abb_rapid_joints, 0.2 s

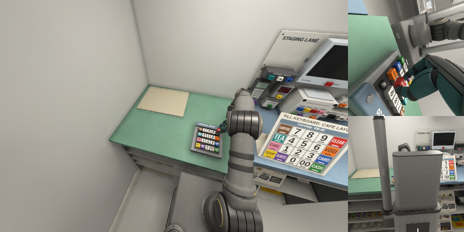R joints -11 48 -26 72 28 115 153, 432 20 83, -12 44 -89, -99 -4 11, 7, tips 12 26 104, 13 54 105, 6 38 53. Torso joints 470. Base. Camera 14 179 638, 62 17 -77, 26 -97 0
MoveAbsJ [-10.9,47.5,-26.1,71.8,28.2,114.5,153.3], vmax, fine, tool0;
g_MoveTo 7.2;
Set_thumb [11.6,26.0,104.1];
Set_index [12.7,53.9,104.8];
Set_middle [5.7,37.7,53.0];
Set_torso [470.2];
Set_base [0.0,0.0,0.0];

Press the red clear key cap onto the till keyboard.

MoveAbsJ [-11.2,48.5,-26.2,72.1,27.9,112.9,153.2], vmax, fine, tool0;
g_MoveTo 0.0;
Set_thumb [15.6,56.8,89.2];
Set_index [18.7,24.2,90.2];
Set_middle [5.7,37.7,52.9];
Set_base [0.0,-0.1,0.0];
